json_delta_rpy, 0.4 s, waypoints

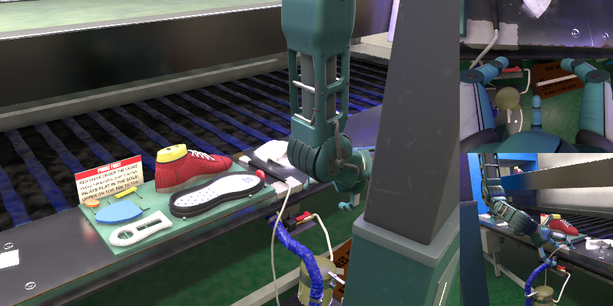R 175 -311 819, 57 -41 -72, -66 -74 -10, 97, tips 0 -61 153, 47 27 153, -47 27 153. Base. Camera -250 583 1400, 58 -68 -45, -76 -65 0

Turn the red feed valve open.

{"arm": {"position": {"x": 11.9, "y": 5.1, "z": -75.5}, "rotation": {"roll": -0.2, "pitch": 0.5, "yaw": -0.5}, "grip": 0.68, "thumb": {"thumb_x": 0.0, "thumb_y": 2.2, "thumb_z": -0.4}, "index": {"index_x": 3.7, "index_y": 1.7, "index_z": 0.0}, "middle": {"middle_x": -3.8, "middle_y": 1.7, "middle_z": -0.1}}}
